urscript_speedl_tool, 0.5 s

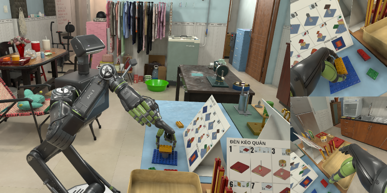R 27 387 908, 62 76 19, 30 0 -95, 96, tips 15 -12 123, 21 106 124, 4 106 125, -13 107 122, -28 104 102. L 123 667 1132, -4 95 -31, -99 -1 11, 39, tips 16 -9 124, 15 -82 125, 6 -45 62, -10 -43 56, -22 -42 51. Base. Camera 739, 1 33 94, 100 -3 0

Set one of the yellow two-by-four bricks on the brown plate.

speedl(in_tool([0.000, -0.001, 0.000, 0.00, 0.00, 0.00]), a=5) # right
rq_move(0) # right
set_thumb([0.000, 0.000, 0.000]) # right
set_index([0.000, 0.000, 0.000]) # right
set_middle([0.000, 0.000, 0.000]) # right
set_ring([0.000, 0.000, 0.000]) # right
set_little([0.000, 0.000, 0.000]) # right
speedl(in_tool([-0.008, -0.002, 0.009, 0.00, 0.00, 0.00]), a=5) # left
rq_move(190) # left
set_thumb([0.000, 0.000, 0.000]) # left
set_index([0.000, 0.000, 0.000]) # left
set_middle([0.000, 0.000, 0.000]) # left
set_ring([0.000, 0.000, 0.000]) # left
set_little([0.000, 0.000, 0.000]) # left
set_base([0.000, 0.000, 0.000])
